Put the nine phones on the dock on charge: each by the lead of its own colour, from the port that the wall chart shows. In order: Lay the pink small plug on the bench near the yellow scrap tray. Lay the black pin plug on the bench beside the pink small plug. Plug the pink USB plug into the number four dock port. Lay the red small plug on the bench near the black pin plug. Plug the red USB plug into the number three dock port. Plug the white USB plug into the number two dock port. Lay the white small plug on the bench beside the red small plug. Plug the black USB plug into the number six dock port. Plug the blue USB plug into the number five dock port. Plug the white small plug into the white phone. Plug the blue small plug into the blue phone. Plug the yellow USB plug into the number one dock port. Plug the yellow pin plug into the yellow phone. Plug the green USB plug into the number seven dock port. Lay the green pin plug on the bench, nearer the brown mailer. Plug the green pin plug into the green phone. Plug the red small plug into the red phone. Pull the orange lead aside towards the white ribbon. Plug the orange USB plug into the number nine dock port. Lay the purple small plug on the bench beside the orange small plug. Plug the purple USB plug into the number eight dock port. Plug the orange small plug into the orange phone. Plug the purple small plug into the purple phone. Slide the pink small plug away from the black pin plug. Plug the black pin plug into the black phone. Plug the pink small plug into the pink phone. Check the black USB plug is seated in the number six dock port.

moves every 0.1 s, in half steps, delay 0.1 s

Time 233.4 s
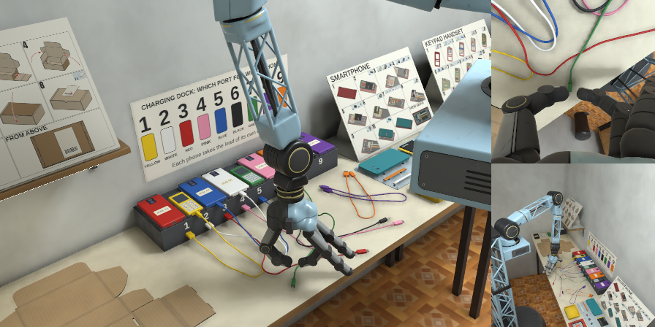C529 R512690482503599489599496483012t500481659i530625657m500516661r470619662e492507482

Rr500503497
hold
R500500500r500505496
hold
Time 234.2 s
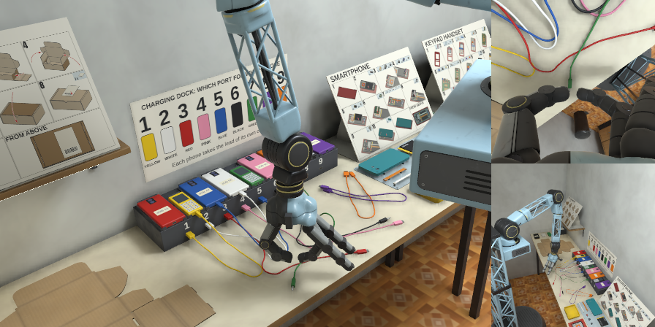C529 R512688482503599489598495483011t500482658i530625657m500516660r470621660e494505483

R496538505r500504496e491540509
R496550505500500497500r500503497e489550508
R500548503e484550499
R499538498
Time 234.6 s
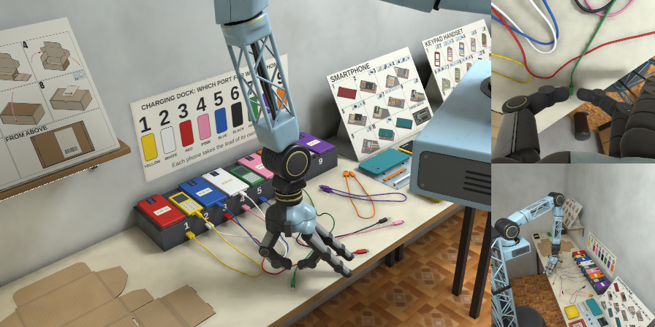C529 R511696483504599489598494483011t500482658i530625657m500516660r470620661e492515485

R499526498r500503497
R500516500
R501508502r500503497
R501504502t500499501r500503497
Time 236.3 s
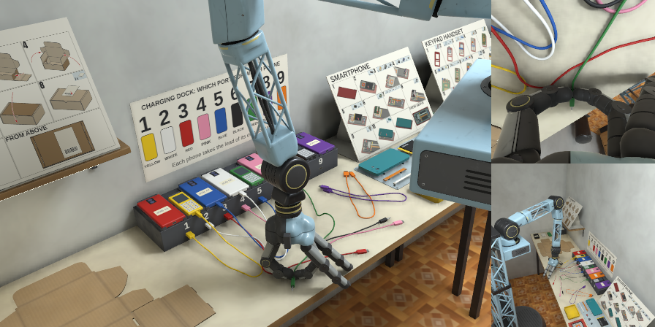C529 R511701483503599489598495483000t500487657i530625657m500509660r470619662e490519483

R502504499t500501499m500495498r500505495
Rt500502499i500498502m500494497r500504497
R502504499i500497503r500502498
R500494500i500496503
R500482500r500501499
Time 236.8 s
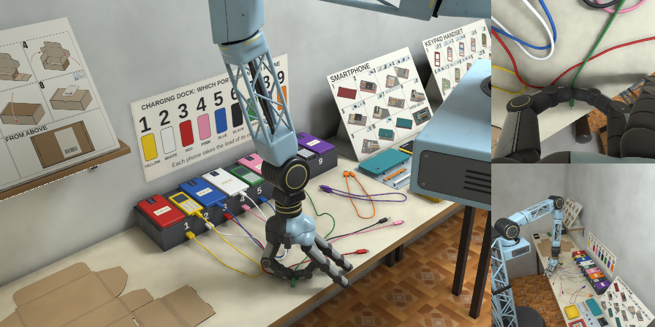C529 R511701482504599489598494483000t500487657i530623658m500508660r470619662e490519483

R500468500i500498502
R502460499i500495504r500502498
R500466500i500494505r500502499
R500480500i500496503r500501499
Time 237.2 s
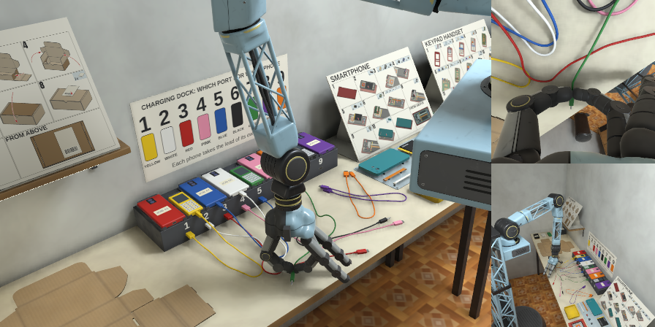C529 R511694482504599489598495483000t500487658i530618663m500508660r470616665e492511484

R500492500i500497502
Rr500499500
Ri500498501r500497502
Ri500497502r500496503
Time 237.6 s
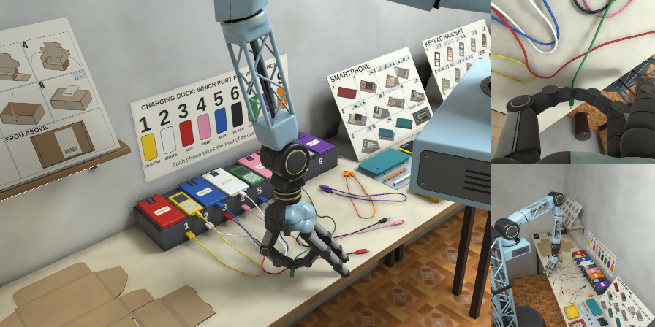C529 R511692482504599489598494483000t500487658i530614666m500508660r470617664e493509485

Rr500495503
hold
R500498503500502500500
R495490511500514500500
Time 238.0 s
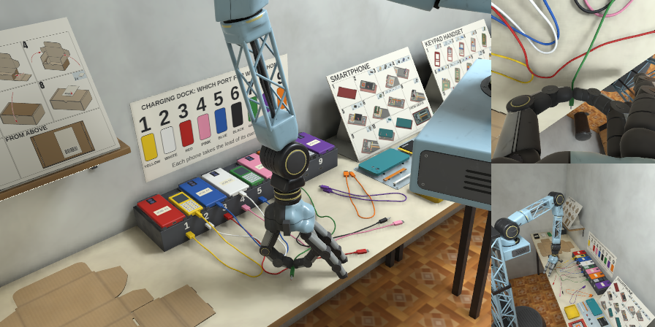C529 R511693482504599489598494483000t500487658i530611668m500508660r470611667e493509485

R489478520500528500500
R486468532500544500500
R481460538499554498500i500501499r500501500
R479458542499558498500i500502499r500502499
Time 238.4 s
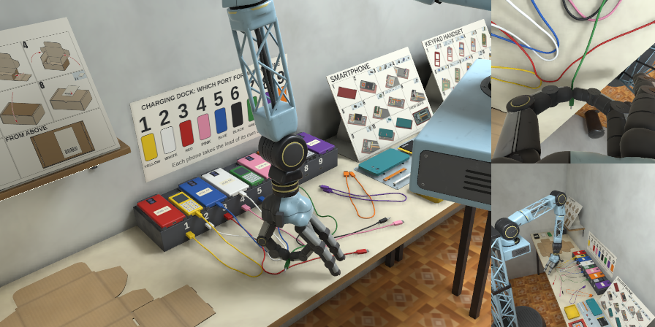C529 R508687487501599488591494458000t500487658i530611668m500508660r470610667e505502499

R480456544497560500500i500502498r500503499
R480458541498560501500i500502498r500503498
R482462544498560501500i500502498
R486470546499558498500i500503498r500504496
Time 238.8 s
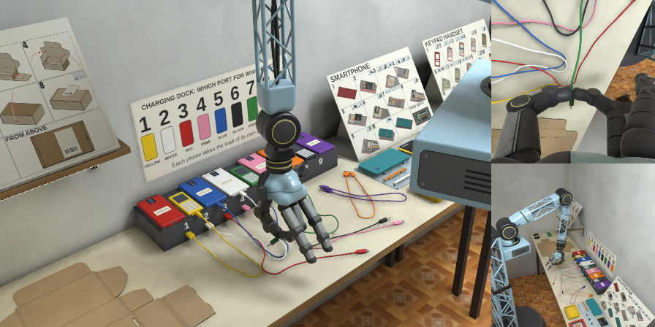C529 R504679496497599488567493426000t500487658i530612666m500508660r470615665e517495510

R492476555499558498500
R498484563498560501500
R499490564498560501500
R503492567498558501500
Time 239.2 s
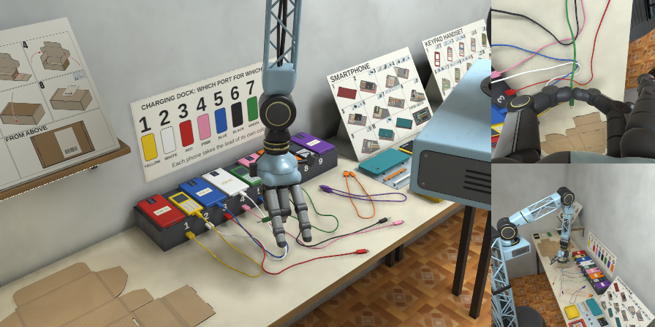C529 R502673507493599490528492404000t500487658i530616664m500508660r470613667e528491518

R503492567498558501500
R503492567500558500500
R502494565500558500500
R501496563498558501500
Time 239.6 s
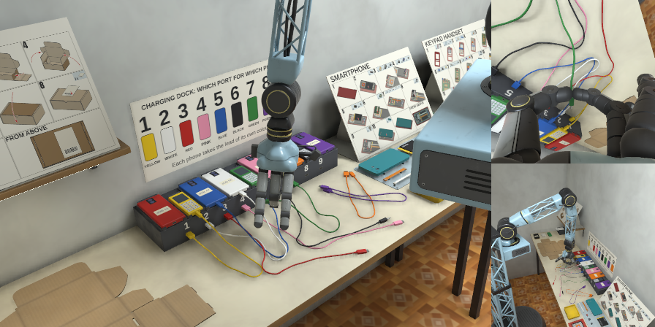C529 R503672522489599493483491402000t500487658i530616664m500508660r470613666e536491523

R503500559498558501500
R503506557498558501500
R504514551498556501500
R505534555500548500500
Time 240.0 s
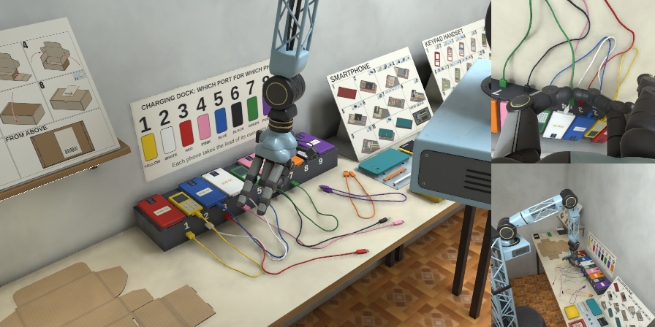C529 R503672535487599497442490419000t500487658i530616664m500508660r470613666e540492527

R504550561500534500500
R495546552500518500500
R489530540
R488516521
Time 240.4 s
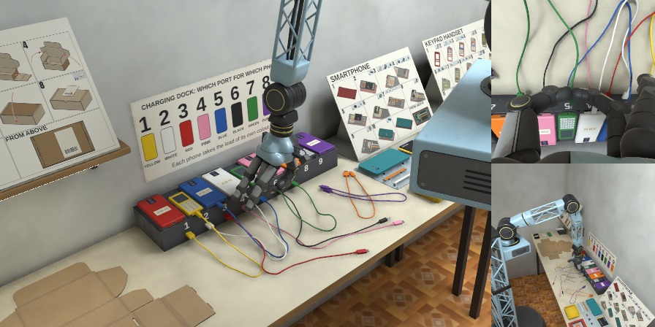C529 R503682548487599500422489439000t500487658i530615664m500508660r470613666e541503532

R491508509
R496502505
R500500503i500499501r500505496
R500500500501500502500i500497502
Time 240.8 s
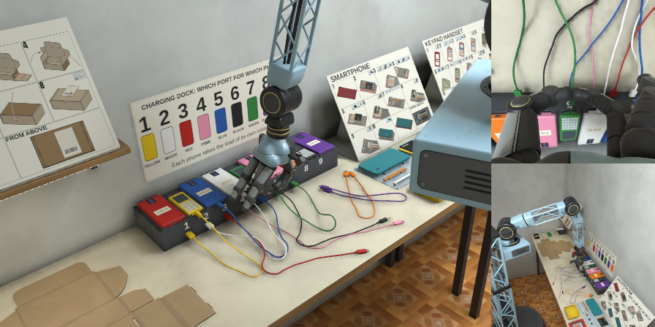C529 R501683551487599500422490438000t500487658i530615664m500508660r470613666e541505533

Rr500504497
Ri500497502
hold
Ri500498501
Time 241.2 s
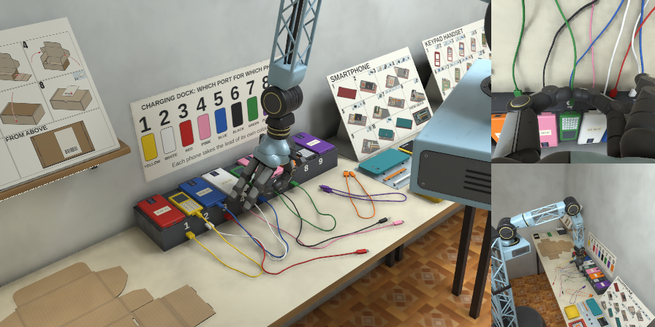C529 R501683551486599501422489438000t500487658i530613666m500508660r470615665e541505533

Rr500501499
R500500500498500501500
R496498505493504507500e539508524
R495496511488506514500
R496496512489504513500
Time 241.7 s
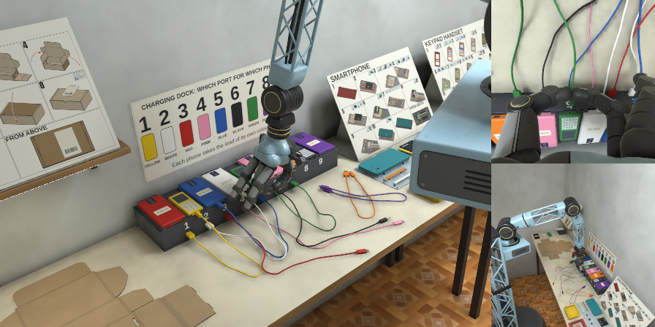C529 R501683551484599499422487439000t500487658i530611667m500508660r470614666e544505535

R497498510i500501500r500504497
R493502505t500503498
R492506506r500503498
R496506508t500504498i500497502m500494497
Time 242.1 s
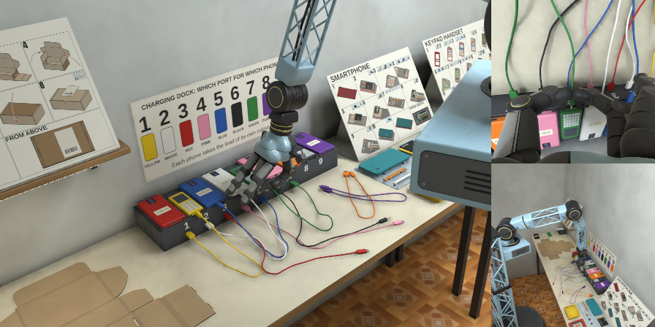C529 R499683553479598495422480441000t500487658i530612667m500508660r470616665e553508540

R496506508i500495503m500493496r500498501
R493504507t500505498i500494503m500492496r500497502
R493500510t500504498i500494504m500493496r500495503
R493498510t500503498i500498501m500495497r500495503
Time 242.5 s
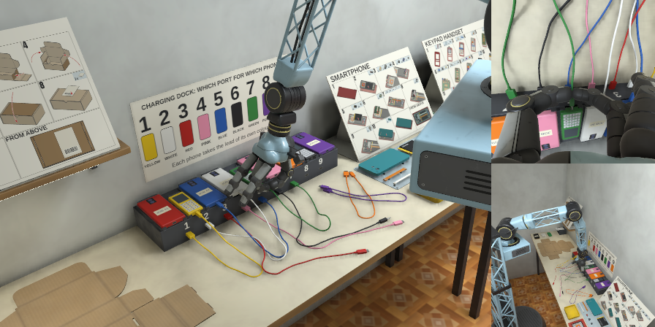C529 R498684555478597495422479441000t500487658i530606670m500508660r470614666e553510541

R494498509i500502499
Rt500504498i500504497m500494497r500498501
Rt500503498i500504497
Rt500504498i500505497r500502499
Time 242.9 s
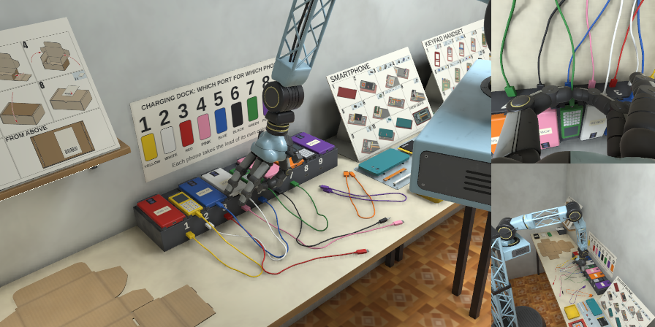C529 R497684556478597495422479441000t500487658i530607670m500508660r470609668e553510541

Rm500493496
hold
Rt500505497m500492495
Rm500491495
R496498508498500504500t500506497i500499501r500499500
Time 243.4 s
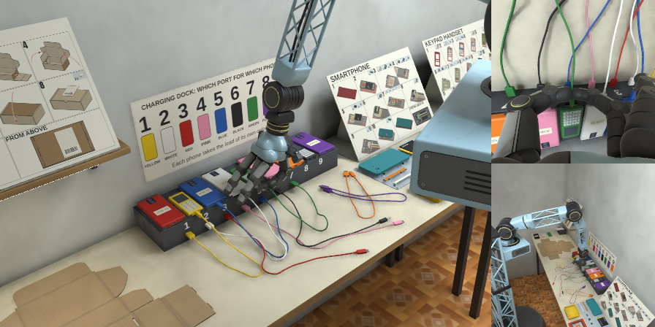C529 R497684556478597495422479441000t500487658i530612667m500508660r470612667e553510541

R492498513494498509500i500498501m500490494r500498501
R491498519496498508500t500507496i500497502m500489493r500498501
R488496518i500497502m500488493r500498501
Rt500508495i500497502m500487492r500497502
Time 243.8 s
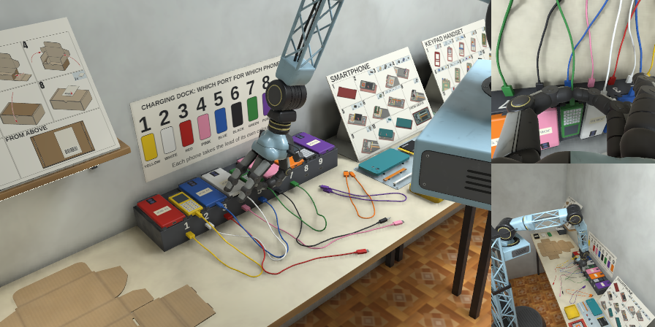C529 R497684557475596492423475441000t500487658i530610668m500508660r470610668e559513544

R493498510
Rt500509495i500497502m500486491r500497502
hold
Rt500510494i500497502m500484490r500497502
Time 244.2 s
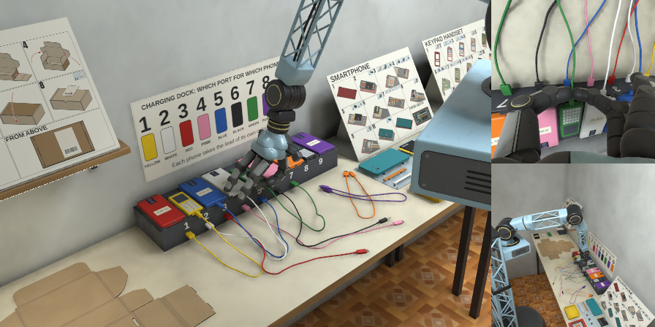C529 R496684557475596491423474441000t500487658i530607670m500508660r470607670e560513544

hold
Ri500497501m500483489r500497502
R498498504t500511493m500482488r500497502
R502500496i500497501r500496502
